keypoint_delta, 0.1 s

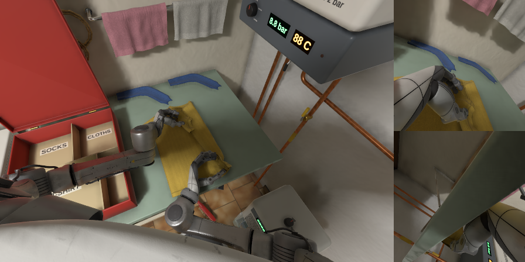R 80 648 300, 90 0 44, -44 -2 90, 50, tips 13 17 134, 25 83 136, 7 84 135, -11 85 131. L -81 638 522, 76 53 38, 51 -13 -85, 45, tips 14 -20 134, 25 -81 136, 7 -81 135, -12 -82 132. Base. Head 14 54. Camera 688, 0 82 58, 100 0 0

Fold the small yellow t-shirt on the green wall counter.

R496497498497502504501502496t501502500i500498500m500499500r500499500 L496497498503500496498501504t500501500i500500500m500500499r500500500 B500500500
